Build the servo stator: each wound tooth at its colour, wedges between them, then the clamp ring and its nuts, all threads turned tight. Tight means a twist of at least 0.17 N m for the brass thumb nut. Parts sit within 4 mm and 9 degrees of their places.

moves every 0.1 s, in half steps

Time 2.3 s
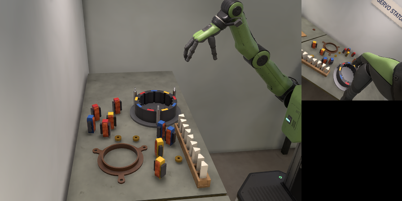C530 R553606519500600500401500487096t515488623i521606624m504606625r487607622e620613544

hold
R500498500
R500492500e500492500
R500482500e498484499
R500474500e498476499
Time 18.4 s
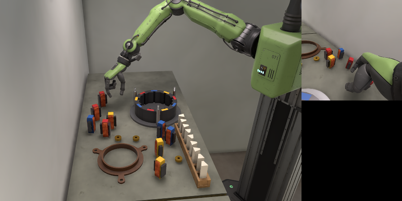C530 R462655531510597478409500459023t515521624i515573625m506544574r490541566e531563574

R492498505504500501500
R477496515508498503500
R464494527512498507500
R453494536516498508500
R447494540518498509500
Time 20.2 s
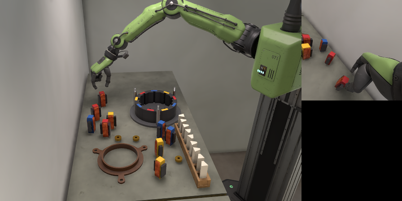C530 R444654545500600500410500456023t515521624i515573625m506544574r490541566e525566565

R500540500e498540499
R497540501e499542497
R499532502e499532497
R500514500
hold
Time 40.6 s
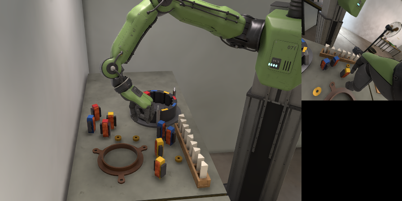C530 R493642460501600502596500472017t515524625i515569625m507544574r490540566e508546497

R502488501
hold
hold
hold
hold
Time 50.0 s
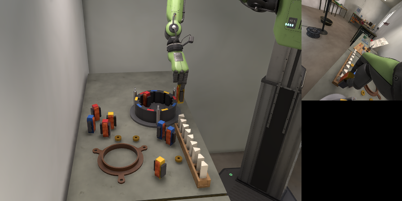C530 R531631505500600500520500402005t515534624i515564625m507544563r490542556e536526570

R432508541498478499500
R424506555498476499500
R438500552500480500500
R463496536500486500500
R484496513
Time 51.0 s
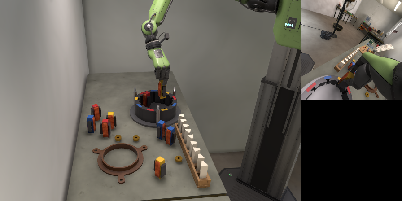C530 R514632517501600499538499408005t515534624i515564625m507544563r490542556e535531573

hold
R501502498
R501516498e501516498
R501532498e500534500
R499542497e500544500
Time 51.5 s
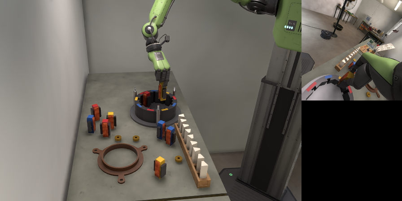C530 R514636517501600499538499408005t515534624i515564625m507544563r490542556e535534573

R499540497e500544500
R499530497e500534500
R501514498e500518500
hold
R502496501
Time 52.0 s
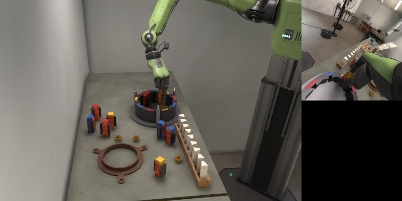C530 R514643517501600499538499407005t515534624i515564625m507544563r490542556e535541573

hold
hold
R500498500502496501500
R500498500502494501500t504538480i507463480m500501499r500501499
hold
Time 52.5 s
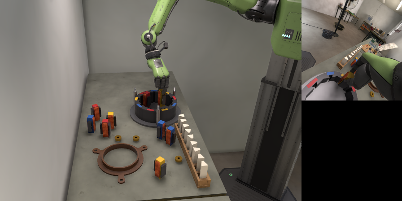C530 R514643517501600500540499408005t515534624i516564625m507544563r490542556e535541572

hold
hold
hold
R503500499t507538481
R503502499
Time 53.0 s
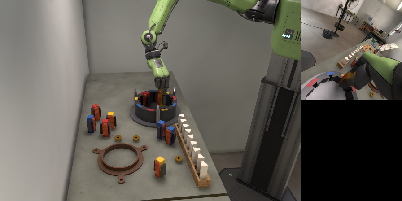C530 R514643517501600500540500409005t513534624i516564625m507545562r490543555e535541572

R500504500e500508500
R500506500e500512500
R501506498e500512500
R501506498e500510500
R501506498t508538480e500510500
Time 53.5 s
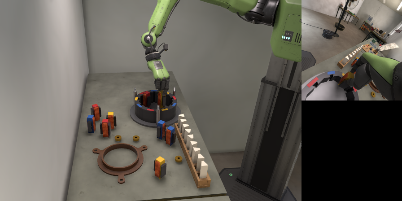C530 R514645517501600500540499409005t513534624i516564625m507545562r490543555e535543572

R500508500e500510500
R500508500e500510500
R500508500e500510500
R501506498e500510500
R501506498e500510500
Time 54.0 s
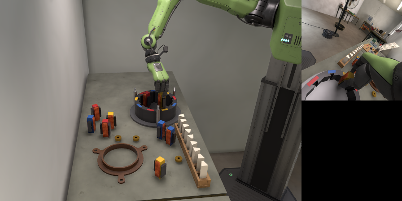C530 R514647517501600500540499409006t514534624i516564625m507545562r490543555e535545572

R503508499e500510500
R502510501e500510500
R502512501e500508500
Re500508500
R504512501t509539480i507465481
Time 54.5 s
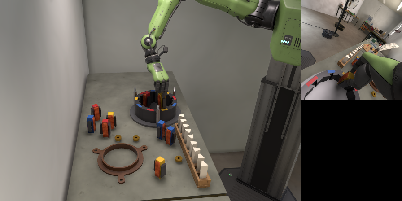C530 R513647517501600499540499409006t514533624i516563624m507545562r490543555e535547572

hold
hold
hold
hold
R502506501
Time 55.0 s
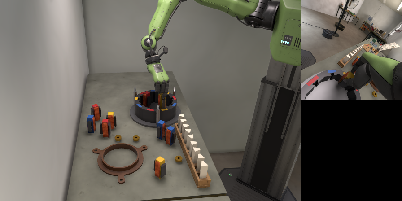C530 R514648517501600499541499409006t517533624i515563624m507545562r490543555e535547572

hold
R502510501e500508500
R502512501t504539479i507466482e500510500
R502514501e500510500
R504514501
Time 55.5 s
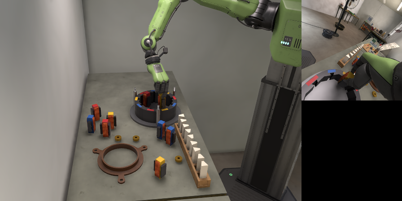C530 R513648517500600499540499409006t517532624i516562624m507545562r490543555e535548572

Rt503540479
R496500499500500500500
hold
hold
hold
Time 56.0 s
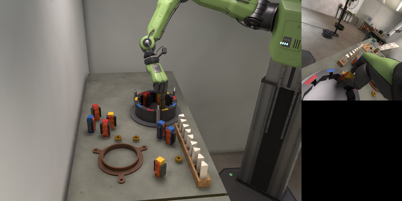C530 R512648517501600499540499409006t516532624i516562624m507545562r490543555e535548572

hold
R503498499
R503488499e500486500
R500474500e500474500
R500468500e500470500
